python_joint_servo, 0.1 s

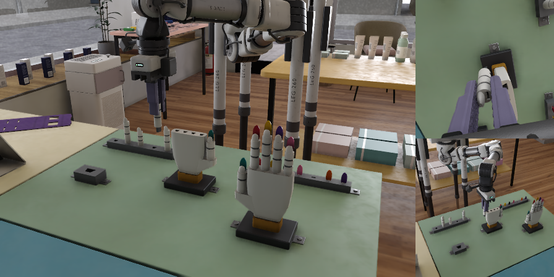R joints -47 109 85 82 72 97 49, 801 33 193, 0 0 -100, -100 -7 0, 15. Torso joints 565. Base. Camera 1477 521 459, -82 -44 -38, -47 88 -1
arm.servo_j([-0.814, 1.897, 1.492, 1.436, 1.255, 1.693, 0.848])
arm.gripper.move(0.015)
torso.move(0.565)
base.move(0.000, 0.000, 0.000)

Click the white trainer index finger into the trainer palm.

arm.servo_j([-0.909, 1.910, 1.465, 1.430, 1.248, 1.724, 0.939])
arm.gripper.move(0.000)
